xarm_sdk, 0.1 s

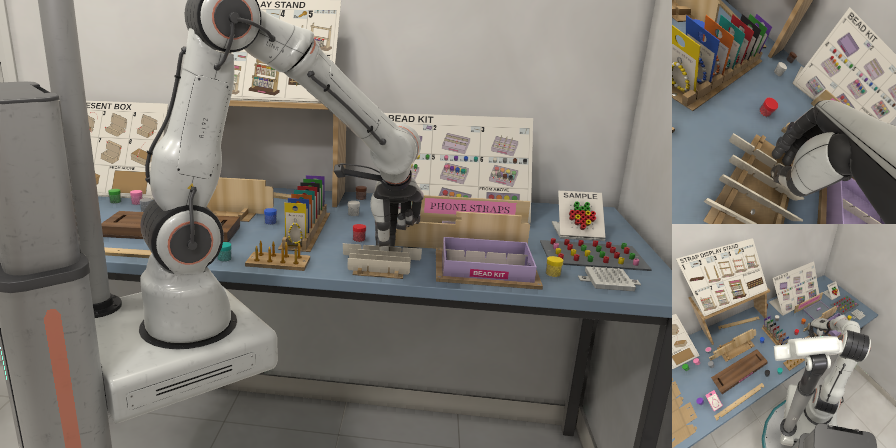R 560 60 35, 0 0 -100, 69 73 0, 9, tips 21 51 177, 34 81 178, 9 82 178, -14 57 94, -30 55 84. Base. Camera -269 -929 543, 54 77 -34, 82 -57 1
arm.set_servo_cartesian([559.6, 59.8, 35.2, 179.8, 0.1, 136.7])
arm.set_gripper_position(56)
arm.move_thumb(21.2, 51.3, 176.5)
arm.move_index(33.6, 81.5, 178.3)
arm.move_middle(9.0, 81.5, 178.0)
arm.move_ring(-14.1, 57.3, 93.7)
arm.move_little(-30.1, 55.0, 84.2)
base.move(0.0, 0.0, 0.0)

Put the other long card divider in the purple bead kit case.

arm.set_servo_cartesian([559.4, 60.0, 35.1, 179.8, 0.2, 136.7])
arm.set_gripper_position(53)
arm.move_thumb(21.3, 51.8, 176.5)
arm.move_index(33.5, 81.4, 178.4)
arm.move_middle(9.3, 81.3, 177.8)
arm.move_ring(-14.3, 57.4, 93.1)
arm.move_little(-29.7, 55.0, 84.2)
